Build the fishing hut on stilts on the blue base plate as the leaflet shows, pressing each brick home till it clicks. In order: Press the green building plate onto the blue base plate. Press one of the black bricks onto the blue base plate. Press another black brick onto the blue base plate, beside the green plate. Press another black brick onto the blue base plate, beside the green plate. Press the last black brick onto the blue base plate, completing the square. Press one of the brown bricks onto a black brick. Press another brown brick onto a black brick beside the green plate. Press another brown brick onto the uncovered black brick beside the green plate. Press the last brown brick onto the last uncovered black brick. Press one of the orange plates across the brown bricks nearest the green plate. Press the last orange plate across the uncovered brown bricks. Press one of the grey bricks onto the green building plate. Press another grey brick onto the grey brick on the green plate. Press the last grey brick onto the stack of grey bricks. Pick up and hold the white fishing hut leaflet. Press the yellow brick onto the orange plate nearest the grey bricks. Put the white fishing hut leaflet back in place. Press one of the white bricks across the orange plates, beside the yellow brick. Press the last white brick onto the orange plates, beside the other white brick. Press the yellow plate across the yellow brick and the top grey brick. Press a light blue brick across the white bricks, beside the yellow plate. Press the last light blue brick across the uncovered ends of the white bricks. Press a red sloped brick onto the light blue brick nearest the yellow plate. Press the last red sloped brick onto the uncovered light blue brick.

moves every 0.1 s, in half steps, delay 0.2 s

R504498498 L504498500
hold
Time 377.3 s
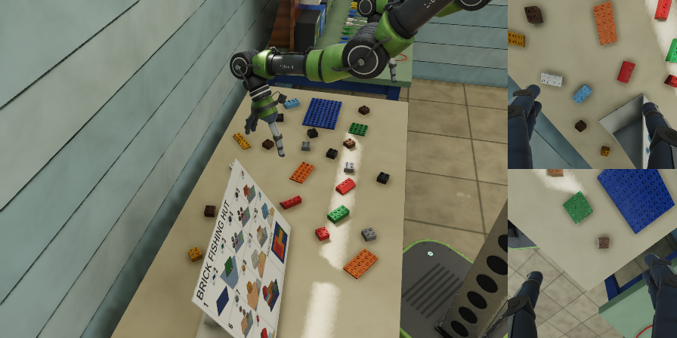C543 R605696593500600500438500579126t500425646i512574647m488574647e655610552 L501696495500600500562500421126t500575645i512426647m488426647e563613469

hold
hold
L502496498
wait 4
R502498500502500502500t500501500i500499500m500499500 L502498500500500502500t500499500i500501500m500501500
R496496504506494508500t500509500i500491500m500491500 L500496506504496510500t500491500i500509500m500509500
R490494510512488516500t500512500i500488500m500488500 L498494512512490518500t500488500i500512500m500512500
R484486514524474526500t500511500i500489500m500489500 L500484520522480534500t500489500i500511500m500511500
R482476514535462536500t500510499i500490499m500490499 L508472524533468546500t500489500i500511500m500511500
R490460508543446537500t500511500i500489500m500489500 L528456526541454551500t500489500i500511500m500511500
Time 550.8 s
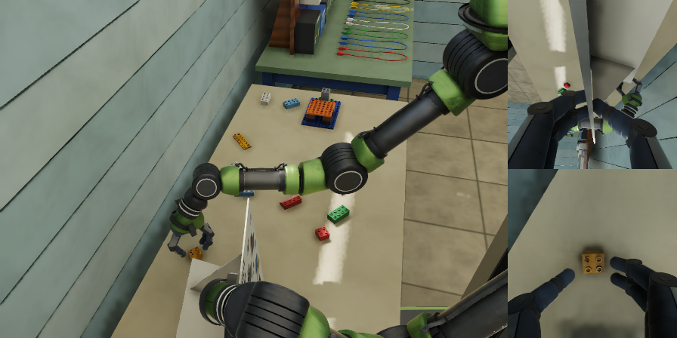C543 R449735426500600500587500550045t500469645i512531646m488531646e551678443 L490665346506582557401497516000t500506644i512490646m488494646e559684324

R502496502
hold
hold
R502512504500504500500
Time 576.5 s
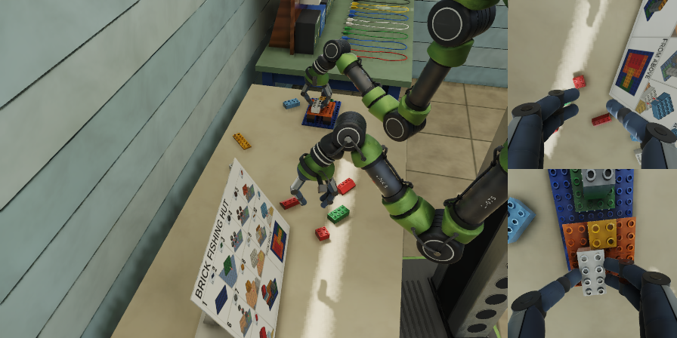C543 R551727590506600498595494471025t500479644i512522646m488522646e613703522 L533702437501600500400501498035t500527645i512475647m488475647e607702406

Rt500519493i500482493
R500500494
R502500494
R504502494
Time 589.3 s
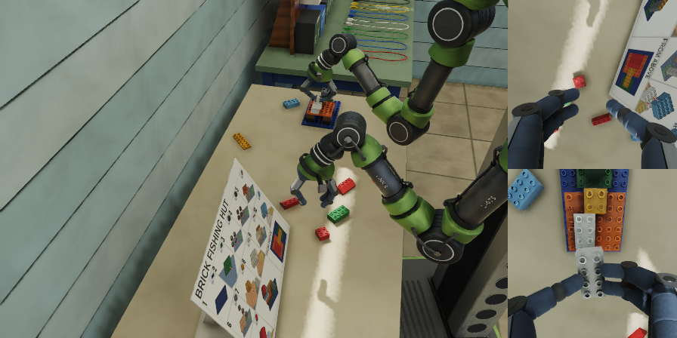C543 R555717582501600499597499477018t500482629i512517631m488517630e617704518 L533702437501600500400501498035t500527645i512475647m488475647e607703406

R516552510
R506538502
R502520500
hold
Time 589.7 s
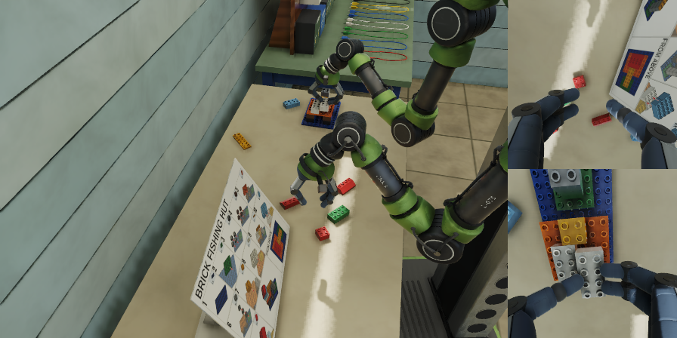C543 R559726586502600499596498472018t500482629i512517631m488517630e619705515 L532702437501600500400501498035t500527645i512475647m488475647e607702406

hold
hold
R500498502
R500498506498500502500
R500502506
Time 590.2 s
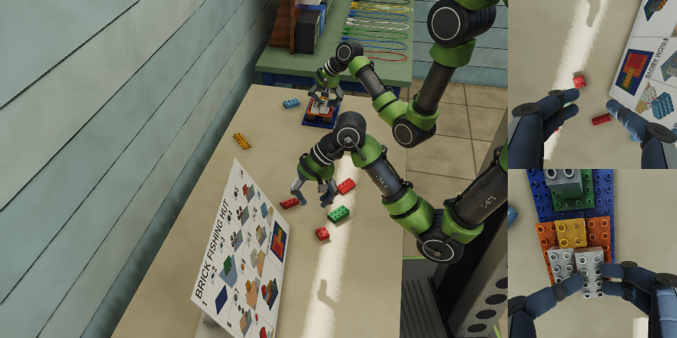C543 R559727586502600500596498471018t500482629i512517631m488517630e620705515 L532702437501600500400501498035t500527645i512475647m488475647e607702406

R500508502
R500508500
R500506500
hold
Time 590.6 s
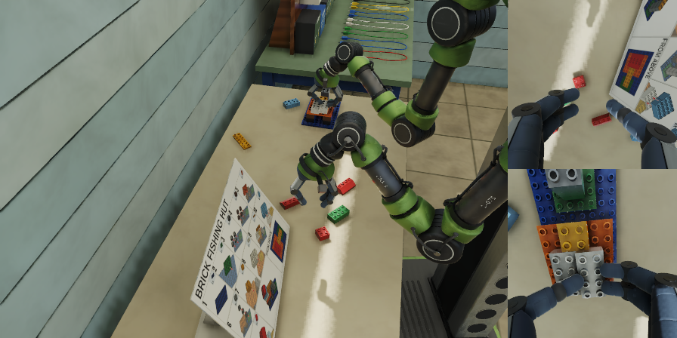C543 R559729587501600499596498471018t500482629i512517631m488517630e619705516 L532702437501600500400501498035t500527645i512475647m488475647e607702406

R500502498
R500502496
R502502494
R504502494
R506502496
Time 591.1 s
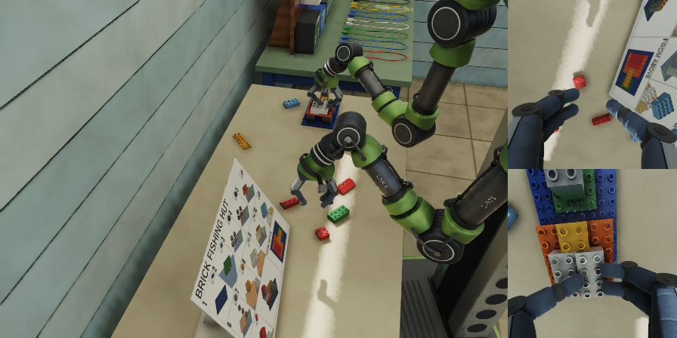C543 R559729587501600499596499471018t500482629i512517630m488517630e619705516 L533702437501600500400501498035t500527645i512475647m488475647e607702406

R506502500
R506502502
R504504502
R500506500
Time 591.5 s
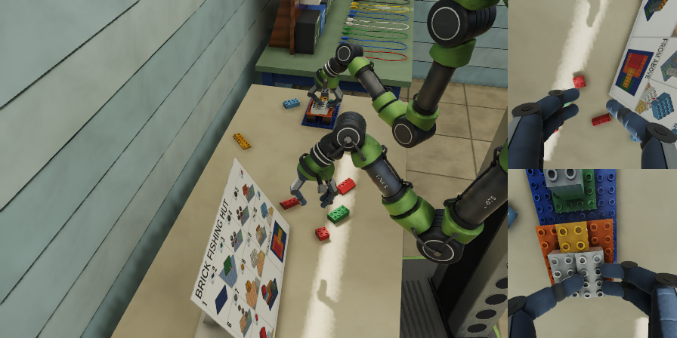C543 R559729587501600499596499472018t500482629i512517630m488517630e620705515 L532702437501600500400501498035t500527645i512475647m488475647e607702406

R500508498502500504500
R502512498502500506500
R502514498
R502516498
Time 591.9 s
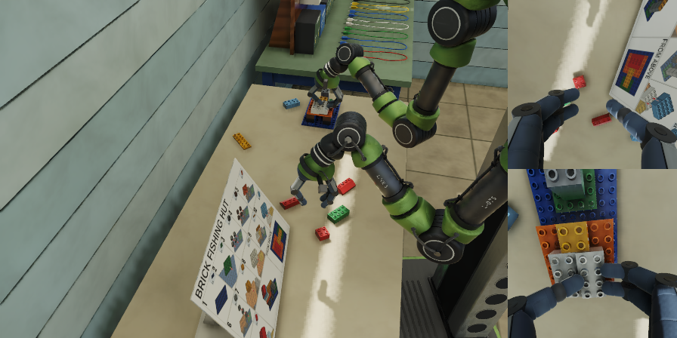C543 R559729587499600500596501472018t500482629i512517630m488517630e620705515 L533702437501600500400501498035t500527645i512475647m488475647e607702406

Rm500497500
hold
hold
R500508500498500496500t500503499i500497500m500498500
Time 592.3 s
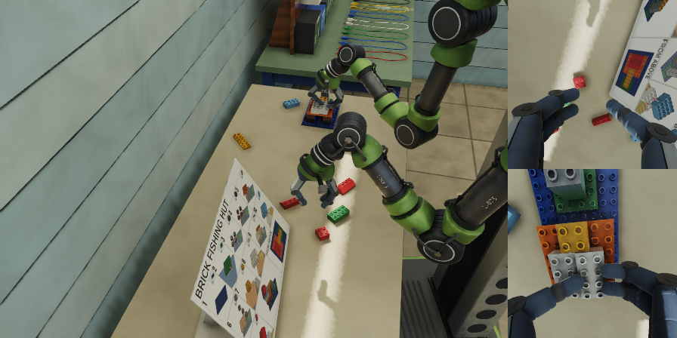C543 R559729587498600501596502472018t500482628i512517629m488517629e621705514 L533702437501600500400501498035t500527645i512475647m488475647e607702406

R500498500496500494500t500500501i500499500m500499500
R500488500496500494500t500499500i500501500m500501500
R500480498
R500476498
R502480498
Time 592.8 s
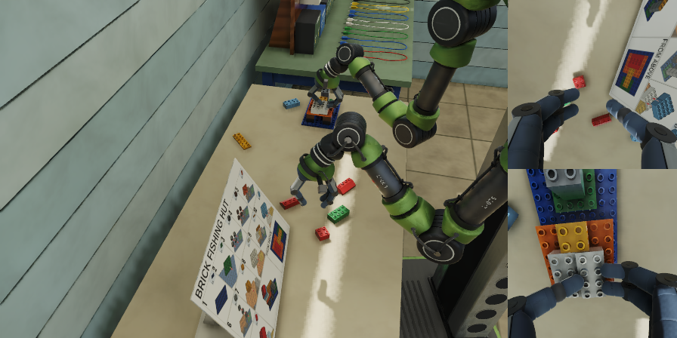C543 R559728587501600499596499472019t500481629i512518630m488518630e619705516 L532702437501600500400501498035t500527645i512475647m488475647e606703406

R502486498t500499501i500500501m500500501
hold
Ri500501501m500501501
hold
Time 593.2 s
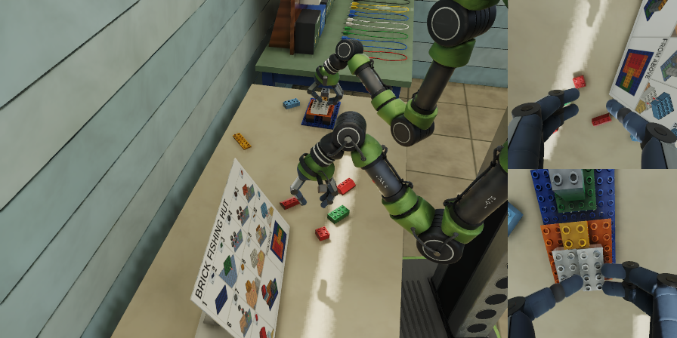C543 R559725587501600499596499472020t500481629i512518630m488518630e619704517 L533702437501600500400501498035t500527645i512475647m488475647e607703406

hold
R502500500t500505500i500495500m500495500
R502502500
R502504500t500505500i500495500m500495500
R502506498t500505500i500495500m500495500
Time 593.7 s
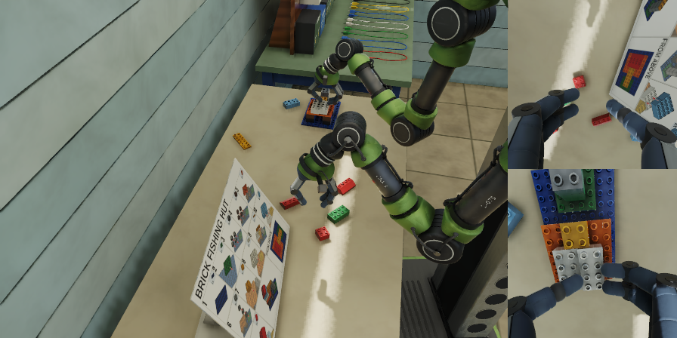C543 R559726587501600499596498472015t500483629i512516631m488516631e619704517 L532702437501600500400501498035t500527645i512475647m488475647e607702406

R502510498t500505500i500495500m500495500
R502514498t500505500i500495500m500495500
R502518498t500505500i500495500m500495500
R502522498t500505500i500495500m500495500
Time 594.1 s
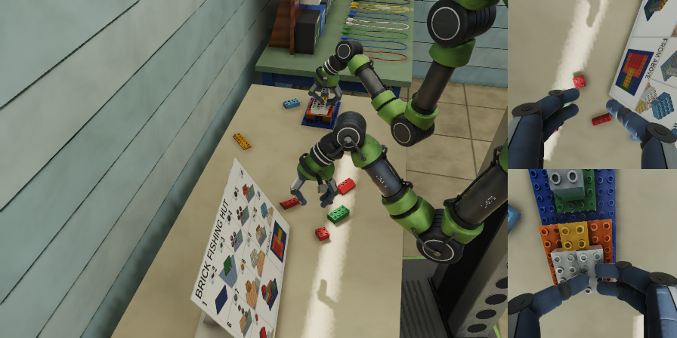C543 R559727587501600499596499472003t500489629i512510631m488510631e619704516 L532702437501600500400501498035t500527645i512475647m488475647e607702406

R504528496t500502501i500498500m500498500
R504534496t500500501i500499499m500498499
R502532498t500501500i500497499m500497499
R504526498t500502499i500497500m500497500
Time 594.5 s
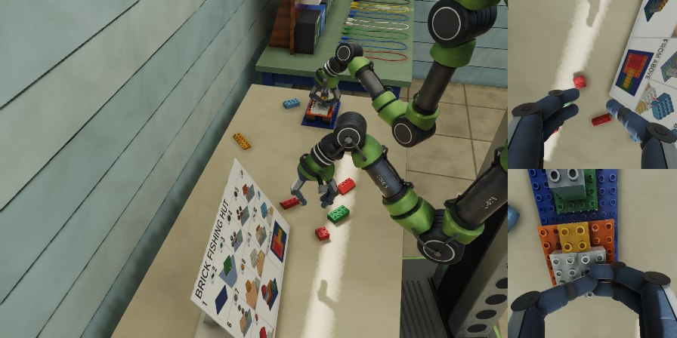C543 R559729587500600500596499472000t500496627i512505628m488505628e619704516 L533702437501600500400501498035t500527645i512475647m488475647e607702406

R502512498i500498501m500498501
R502498498
R500484498
R502474498
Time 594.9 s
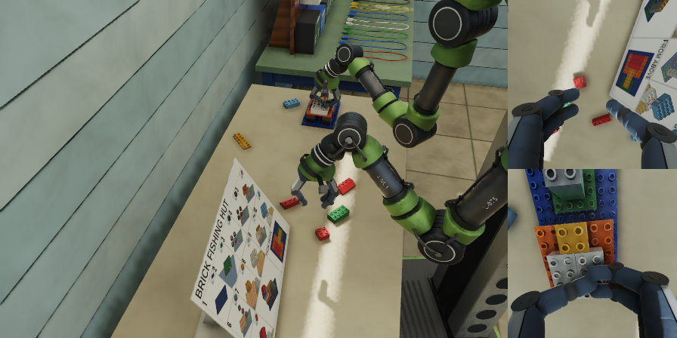C543 R559729587501600499596499472000t500496626i512503627m488503627e619705516 L533702437501600500400501498035t500527645i512475647m488475647e607703406

R502474498
Rt500503499i500498499m500498499
hold
R502498498
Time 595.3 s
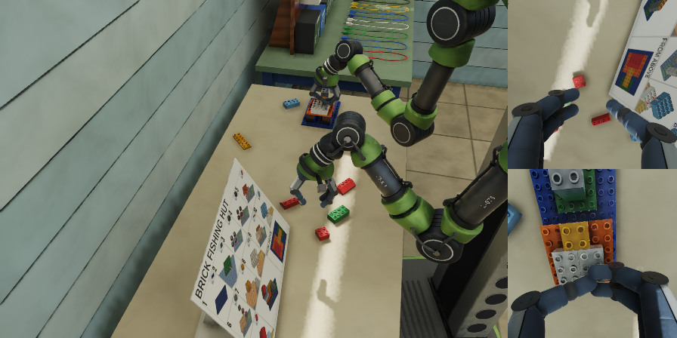C543 R559726587501600499596499472000t500496627i512504629m488504629e619704517 L532702437501600500400501498035t500527645i512475647m488475647e606703406

Ri500497499m500497499
R502496498
R500480498t500498500i500502500m500502500
R492464494t500490502i500509501m500509501
R458462483500492500500t500485502i500514501m500514501
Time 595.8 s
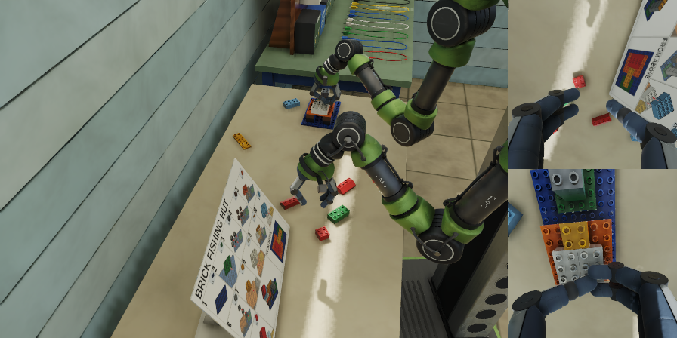C543 R559726587501600499596498472000t500496627i512504629m488504629e619704517 L532702437501600500400501498035t500527645i512475647m488475647e606702406

R418470467500484500500t500486502i500513501m500513501
R383490456500472500500t500492501i500508501m500508501
R365506448500464502500
R359518446500458502500
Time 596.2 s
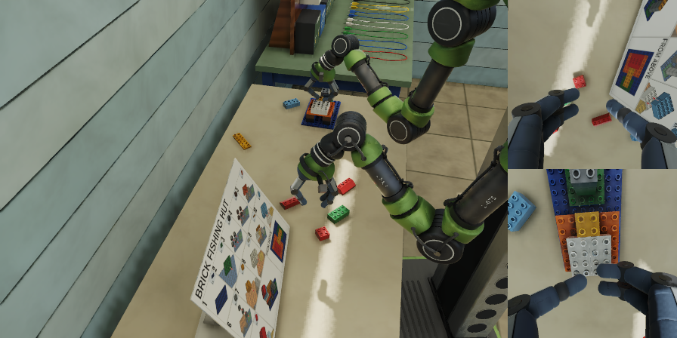C543 R550720584501600499597498477018t500482629i512517630m488517630e613703521 L533702437501600500400501498035t500527645i512475647m488475647e607702406

R357524444500456502500
R357524446500454504500
R355524444500452504500
R355524446500452504500
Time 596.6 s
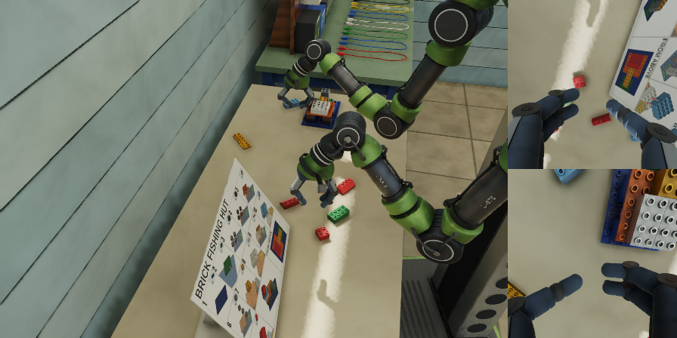C543 R524723574502600499600498503021t500480630i512519631m488519631e601700525 L532702437501600500400501498035t500527645i512475647m488475647e607703406

R357524446500454504500
R363526448500458504500
R371528450500462504500
R393532458500470504500
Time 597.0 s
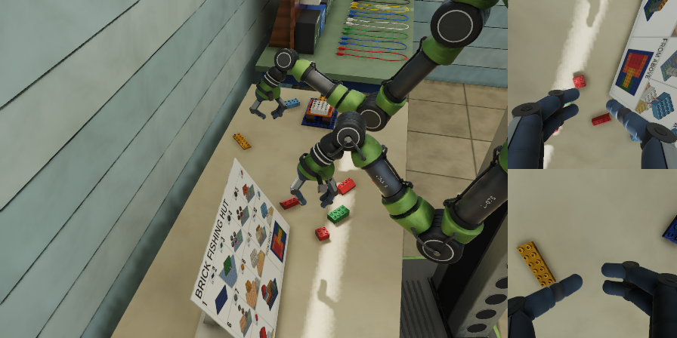C543 R498728565501600500595499531021t500480630i512519631m488519631e585693529 L532702437501600500400501498035t500527645i512475647m488475647e607703406

R420536469500478502500
R454536481
R480530492
R498520498
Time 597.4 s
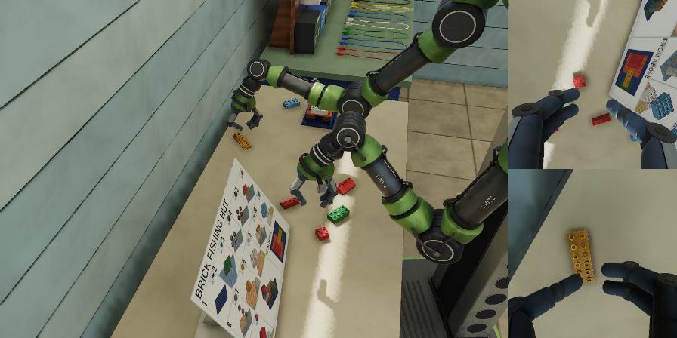C543 R480734558501600500588499547021t500480630i512519631m488519631e573685530 L532702437501600500400501498035t500527645i512475647m488475647e607703406

hold
R502502498500500502500
R502498498
hold
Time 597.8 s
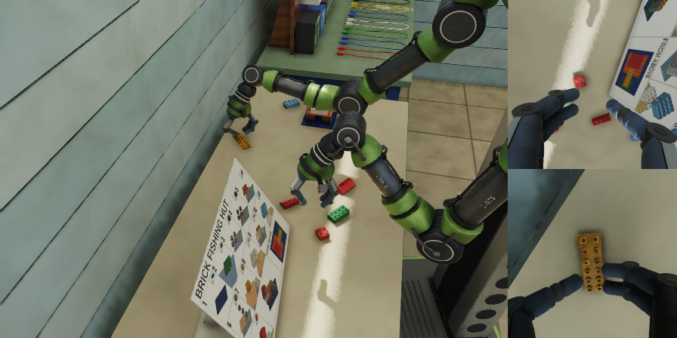C543 R479738557501600500588500548021t500480630i512519631m488519631e573685530 L533702437501600500400501498035t500527645i512475647m488475647e607703406

R502500498
R502512498
R502524498
R502530498
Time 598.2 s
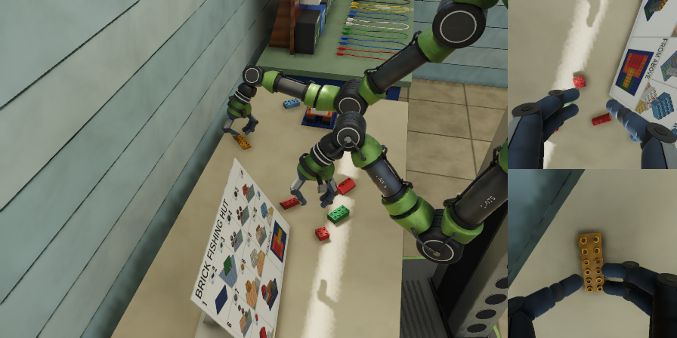C543 R478739557500600500588500548021t500480630i512519631m488519631e573685530 L532702437501600500400501498035t500527645i512475647m488475647e607703406

R502528498
R502522498
R500514498
hold
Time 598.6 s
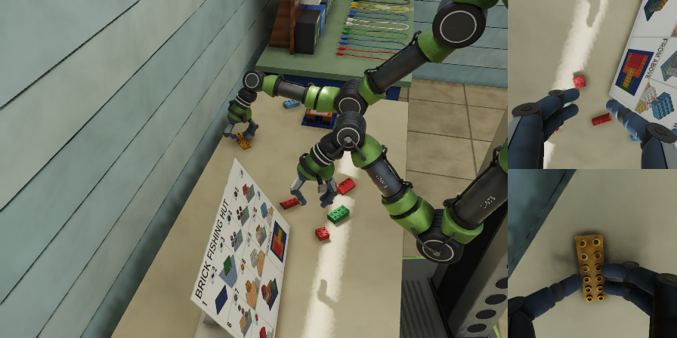C543 R478744557500600500588500548021t500480630i512519631m488519631e573685530 L532702437501600500400501498035t500527645i512475647m488475647e607703406

hold
hold
R502500500t500504500i500496500m500496500
R502502500t500505500i500495500m500495500
R502502500t500505500i500495500m500495500
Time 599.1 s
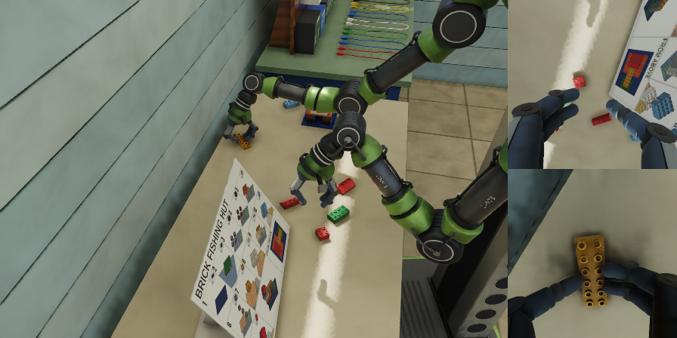C543 R478745557500600500588500548020t500481630i512518631m488518631e573685530 L532702437501600500400501498035t500527645i512475647m488475647e607703406

Rt500502498i500499499m500499499
Rt500504497i500498498m500497498
R502502498t500507495i500496497m500496497
R502494498
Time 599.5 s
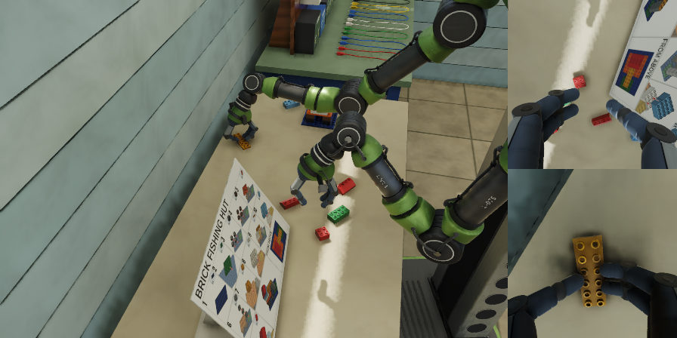C543 R478745557500600500588500548018t500482630i512517631m488517631e572685530 L533702437501600500400501498035t500527645i512475647m488475647e607703406

R504486498m500495498
R504470500
R510456502
R536446519500506500500
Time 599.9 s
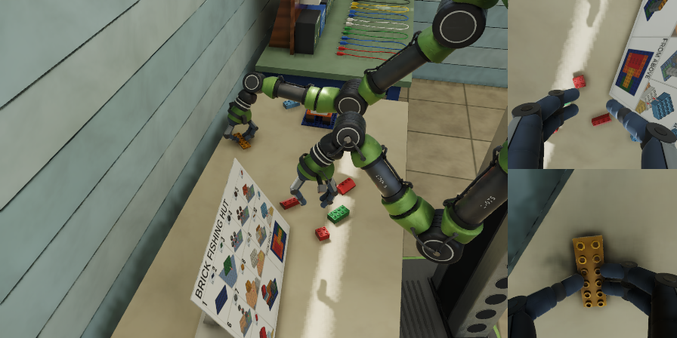C543 R478744557500600500588500548018t500482629i512517630m488517630e573685530 L532702437501600500400501498035t500527645i512475647m488475647e607703406

R569442539500514500500
R601448559500522500500
R619458568500530500500
R629468574500534498500
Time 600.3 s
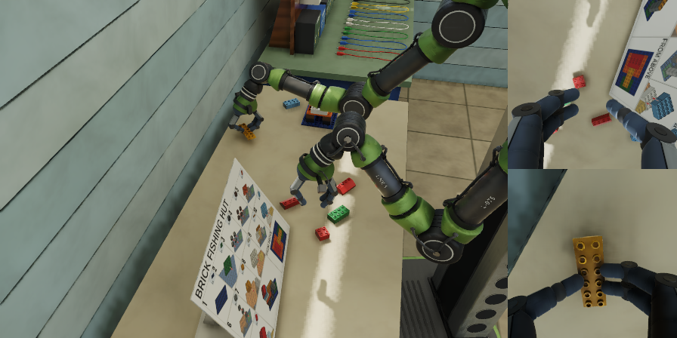C543 R488734563499600500591501542018t500482629i512517630m488517630e580690530 L532702437501600500400501498035t500527645i512475647m488475647e607703406

R631472576500538496500
R631474576500540496500
R631474576500542496500
R631474576500542498500
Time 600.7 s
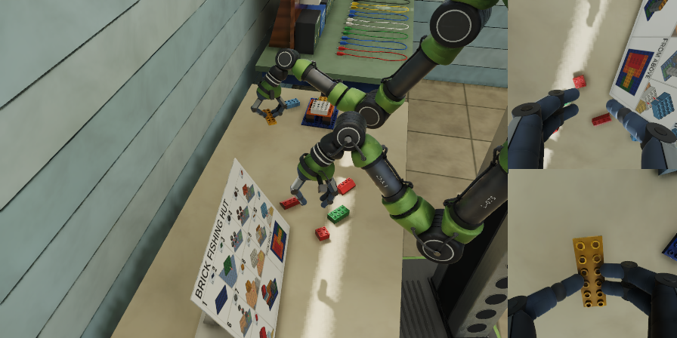C543 R511729577500600500598500521018t500482629i512517630m488517630e594696530 L533702437501600500400501498035t500527645i512475647m488475647e607703406

R631472576502542498500
R631474576502540498500
R631474576500538496500
R625478572500534496500
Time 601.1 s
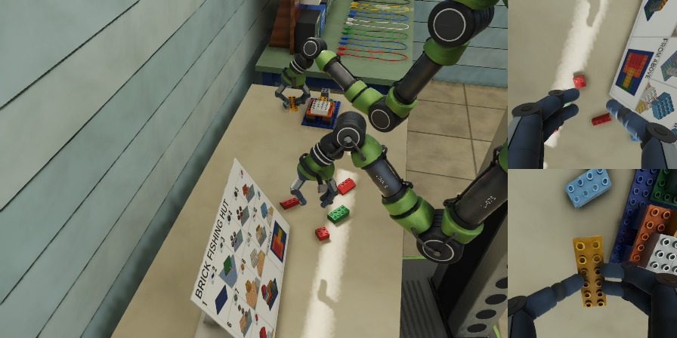C543 R534724591500600500600500495018t500482629i512517630m488517630e605700530 L533702437501600500400501498035t500527645i512475647m488475647e607703406

R617482568500530496500
R599494557502524498500
R579506545502518498500
R548518525
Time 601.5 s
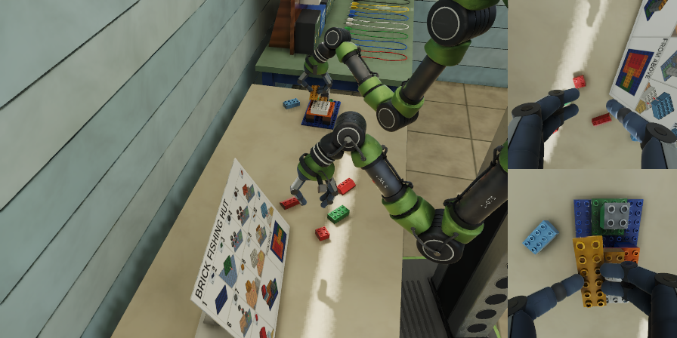C543 R555722604501600499597498476018t500482629i512517630m488517630e611700531 L533702437501600500400501498035t500527645i512475647m488475647e607703406

R522524512
R506518502
hold
hold
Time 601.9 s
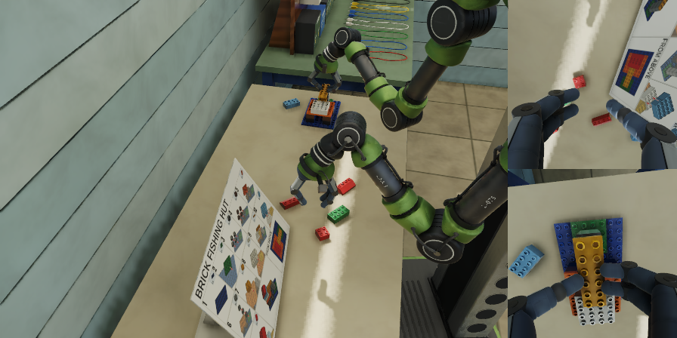C543 R561725607502600500596498472018t500482629i512517630m488517630e613701531 L532702437501600500400501498035t500527645i512475647m488475647e607703406

R502498498
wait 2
R502502500498502502500
R504506500498502504500
R502508498
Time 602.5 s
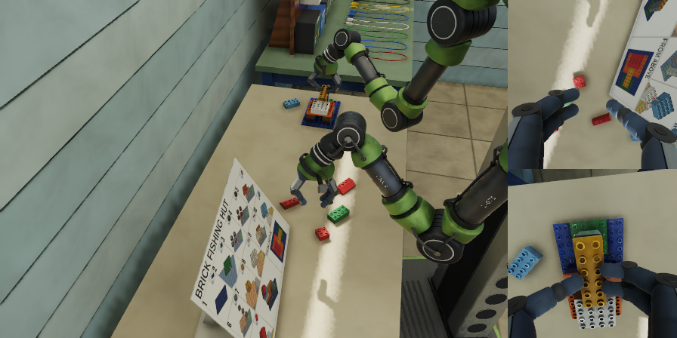C543 R561726607502600500596498472018t500482629i512517630m488517630e613701531 L532702437501600500400501498035t500527645i512475647m488475647e607703406

R502506496
R502502496
R506502498
R506502500
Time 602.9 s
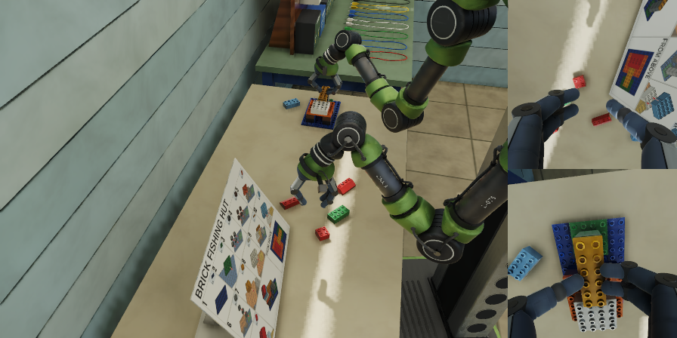C543 R561727607501600499596499471018t500482629i512517630m488517630e614701530 L533702437501600500400501498035t500527645i512475647m488475647e607702406

R504502502
R502500504
R500500504
R498502502
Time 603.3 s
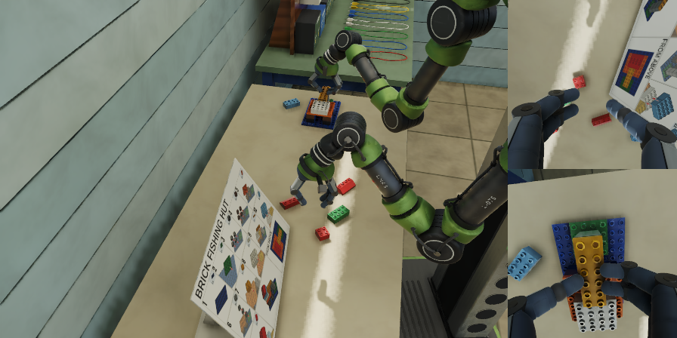C543 R561727607501600499596499471018t500482629i512517630m488517630e614701530 L533702437501600500400501498035t500527645i512475647m488475647e607702406

R498502498
R500502496
R502506496
R504514496
R504524496
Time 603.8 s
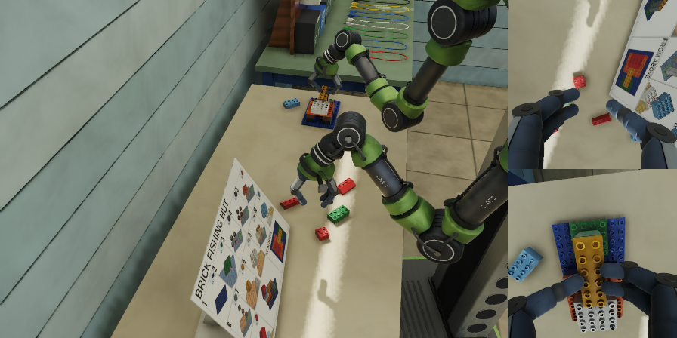C543 R561727608501600499596499471018t500482629i512517630m488517630e614701531 L533702437501600500400501498035t500527645i512475647m488475647e607702406

R504532496
R502536496
hold
hold
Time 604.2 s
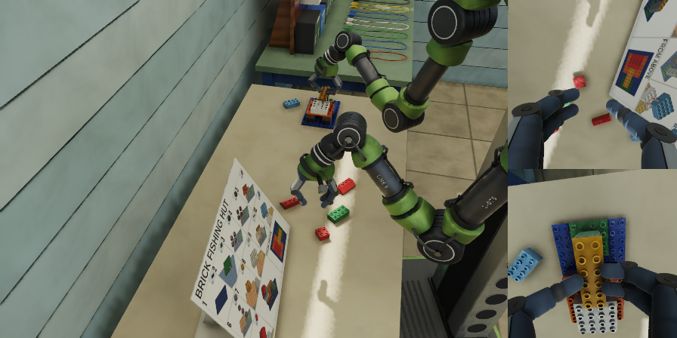C543 R561728608500600500596500471018t500482628i512517629m488517629e614701530 L533702437501600500400501498035t500527645i512475647m488475647e607702406

hold
R504514496t500505499i500496500m500496500
R504502496t500502500i500498500m500498500
R502498496t500501500i500499500m500499500
R502496496
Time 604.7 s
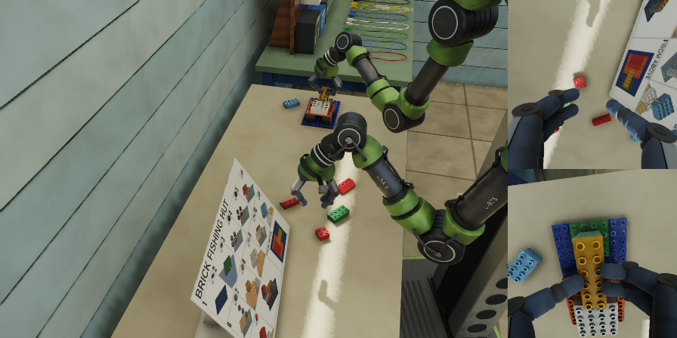C543 R561728608500600500596500471018t500482628i512517629m488517629e614701530 L533702437501600500400501498035t500527645i512475647m488475647e607703406

hold
R502492496t500501500
R502478496
R498462490500498500500t500501499
